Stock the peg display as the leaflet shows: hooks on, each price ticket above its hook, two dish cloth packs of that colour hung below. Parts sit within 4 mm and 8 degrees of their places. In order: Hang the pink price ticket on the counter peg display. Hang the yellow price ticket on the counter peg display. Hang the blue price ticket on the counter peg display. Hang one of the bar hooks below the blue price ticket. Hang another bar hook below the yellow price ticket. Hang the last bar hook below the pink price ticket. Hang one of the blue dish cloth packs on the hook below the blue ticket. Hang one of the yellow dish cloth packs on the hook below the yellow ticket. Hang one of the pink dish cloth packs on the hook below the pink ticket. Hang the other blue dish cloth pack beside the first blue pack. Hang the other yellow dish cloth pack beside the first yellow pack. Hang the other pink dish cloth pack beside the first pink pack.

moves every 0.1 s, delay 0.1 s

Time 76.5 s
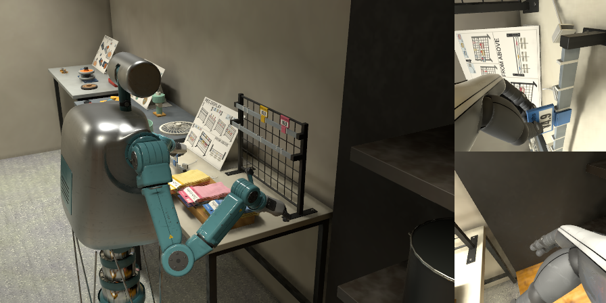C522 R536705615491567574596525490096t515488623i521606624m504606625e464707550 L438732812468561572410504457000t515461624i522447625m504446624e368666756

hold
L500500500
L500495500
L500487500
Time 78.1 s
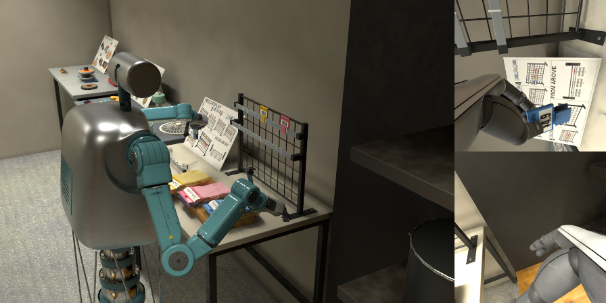C522 R536705615491567574596525489096t515488623i521606624m504606625e464708550 L467691801468561572410503457000t515462624i522447625m504446624e386667759

L539463484
L539463484
L539463484
L539463484
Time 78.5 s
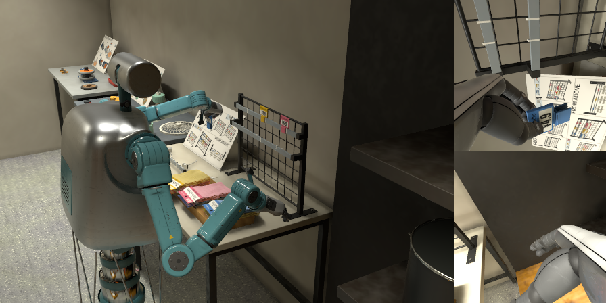C522 R536705615491567574596525489096t515488623i521606624m504606625e464708550 L483675794468562572410503457000t515462624i522447625m504446624e406667758

L539463484
L539463484
L539463484
L538463484
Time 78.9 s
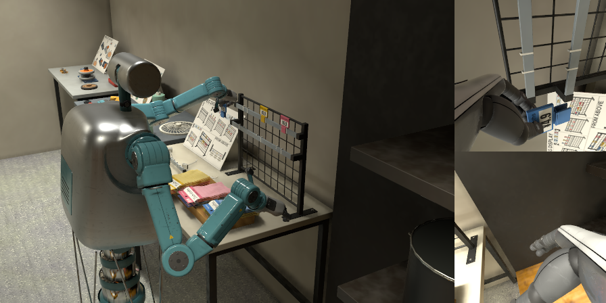C522 R536705615491567574596525489096t515488623i521606624m504606625e464708550 L500660787468562572410503457000t515462624i522447625m504446624e426660752

L538464485
L539467487
L538479493
L534496503
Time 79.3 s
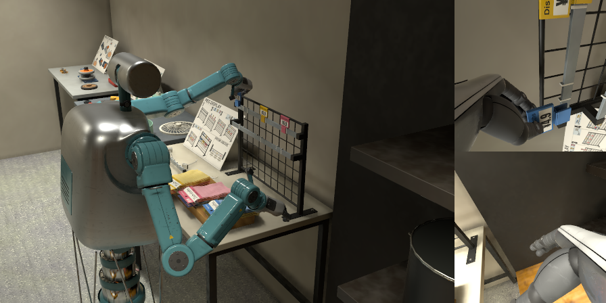C522 R536705615491567574596525489096t515488623i521606624m504606625e464708550 L516645782468562572410503457000t515462624i522447625m504446624e443647741

L524507508
L512506506
hold
hold
